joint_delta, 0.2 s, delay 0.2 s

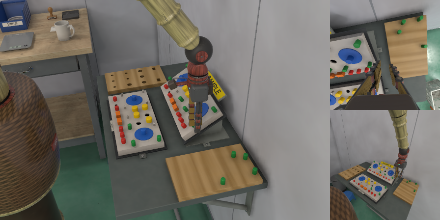R joints -5 38 34 72 0 37 2, 673 54 126, -1 0 -100, 4 -100 0, 26. Torso joints 430. Base. Camera 547 -825 848, 2 80 -60, 100 -6 -4

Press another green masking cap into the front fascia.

R538636427352497579465500 B500500500
